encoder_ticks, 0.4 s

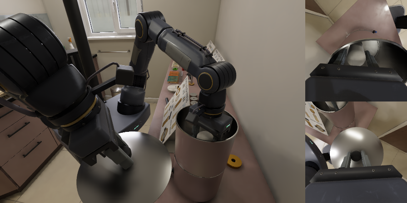R joints 26 11 34 88 -8 72 125, 468 -218 1202, 18 33 -93, 88 -48 0, 31. L joints -40 50 -29 69 3 72 95, 543 29 1073, 0 0 -100, -98 22 0, 58. Torso joints 580. Base. Camera 651 -326 1445, -57 64 -52, 76 64 -5
2348,2173,2432,3051,1956,2871,3471,31,1596,2612,1722,2832,2078,2866,3132,58,580,0,0,2048

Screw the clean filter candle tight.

2349,2172,2432,3051,1956,2871,3470,0,1567,2625,1664,2832,2126,2870,3368,58,580,0,0,2048
